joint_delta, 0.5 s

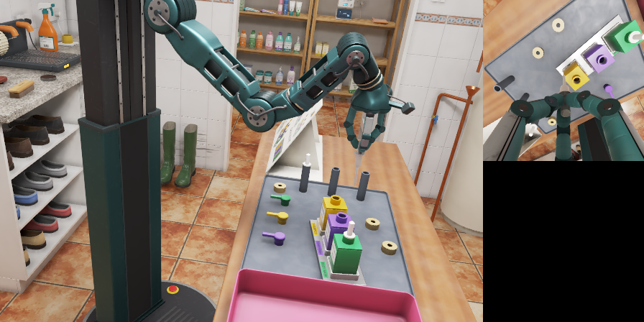R joints -12 46 94 26 -106 154, 578 158 270, 1 1 -100, -60 -80 -1, 6, tips 0 -8 153, 10 6 152, -12 7 152. Torso joints 748. Base. Camera 885 -862 692, -49 76 -44, 82 57 7

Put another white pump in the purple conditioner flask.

R610477502508511472494t500510495i490494494m512493493 B500500500
